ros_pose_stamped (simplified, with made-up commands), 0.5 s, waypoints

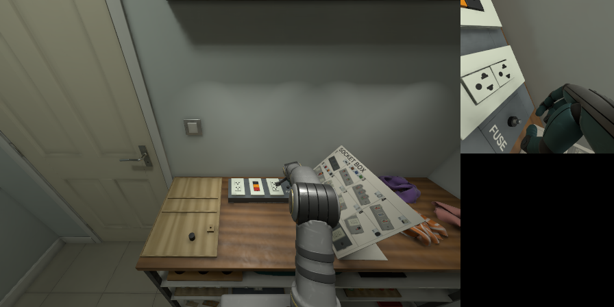R 617 -164 85, 0 -41 -91, 100 2 0, 9, tips 15 24 91, 15 55 92, 6 37 62. Base. Camera 28 158 677, 82 0 -57, 0 -100 0
pose: {position: {x: 0.6170, y: -0.1641, z: 0.0851}, orientation: {x: 0.686, y: 0.698, z: -0.147, w: 0.148}}
gripper: {position: 0.0093}
thumb: {thumb_x: 0.0148, thumb_y: 0.0241, thumb_z: 0.0905}
index: {index_x: 0.0145, index_y: 0.0552, index_z: 0.0922}
middle: {middle_x: 0.0056, middle_y: 0.0368, middle_z: 0.0618}
base: {forward: 0.0000, left: 0.0000, turn_left: 0.000}

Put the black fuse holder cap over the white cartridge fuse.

pose: {position: {x: 0.6170, y: -0.1642, z: 0.0850}, orientation: {x: 0.686, y: 0.697, z: -0.147, w: 0.148}}
gripper: {position: 0.0806}
thumb: {thumb_x: 0.0129, thumb_y: -0.0108, thumb_z: 0.1028}
index: {index_x: 0.0196, index_y: 0.0869, index_z: 0.1051}
middle: {middle_x: 0.0048, middle_y: 0.0826, middle_z: 0.1050}
base: {forward: 0.0000, left: -0.0003, turn_left: 0.000}
